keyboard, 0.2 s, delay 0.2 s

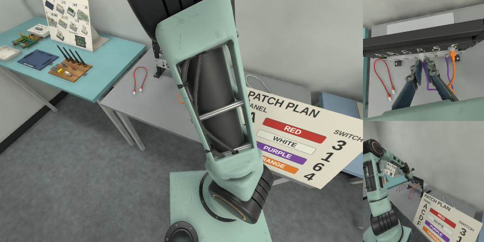R -6 445 634, 8 87 49, 97 5 -24, 12. Base. Camera 642, 0 85 53, 100 0 0

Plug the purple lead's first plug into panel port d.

> d1 f2 w3 x12
